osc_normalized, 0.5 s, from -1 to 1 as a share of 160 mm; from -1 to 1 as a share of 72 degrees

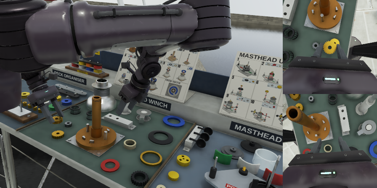R 498 -152 133, 5 42 -91, 99 -13 0, 57. L 379 91 66, 7 -56 -83, -99 -13 1, 44. Base. Camera -148 -561 501, 82 44 -37, 50 -86 8

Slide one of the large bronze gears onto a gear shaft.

[-0.002, -0.005, 0.000, 0.000, 0.000, 0.000, -0.03, 0.284, -0.615, 0.067, 0.000, 0.000, 0.000, 0.41, 0.000, 0.000, 0.000]
